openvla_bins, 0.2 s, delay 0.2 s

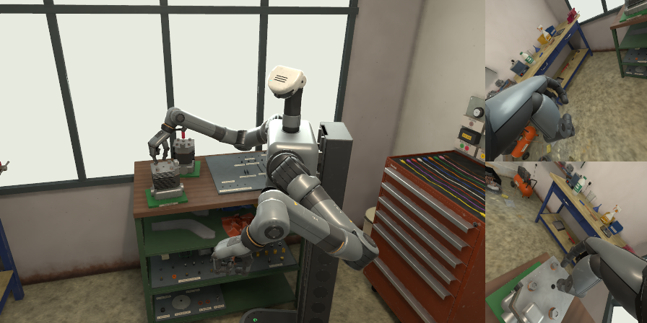R -394 -12 1735, -2 90 44, -79 26 -55, 13, tips 16 26 123, 25 67 125, 6 43 74, -13 40 66. L -31 291 955, -2 90 43, 97 13 -22, 10, tips 18 -28 107, 26 -65 109, 6 -44 75, -13 -40 67. Camera 957, 2 -90 -43

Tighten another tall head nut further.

125 138 126 127 113 120 35 128 128 128 128 128 128 128 128 128 128 128 128 128 128 128 128 128 128 27 128 128 128 128 128 128 128 128 128 128 128 128
